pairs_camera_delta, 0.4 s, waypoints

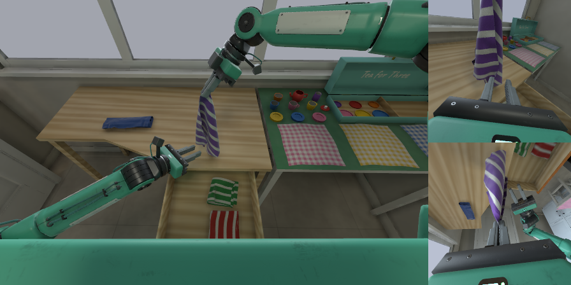R -27 -157 538, -58 63 51, 31 76 -58, 2. L -71 32 627, 70 -29 65, 67 59 -46, 25. Base. Head 0 52. Camera 1394, 0 -61 -79

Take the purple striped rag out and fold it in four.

R: position x=+0 y=-15 z=+10 rotation rx=+0.5 ry=+6.4 rz=+8.2 grip=-2 | L: position x=-2 y=-13 z=-4 rotation rx=+0.2 ry=-7.5 rz=-10.5 | base forward=+0 left=+0 turn_left=+0.0 | head pan=-0.2 tilt=+0.0
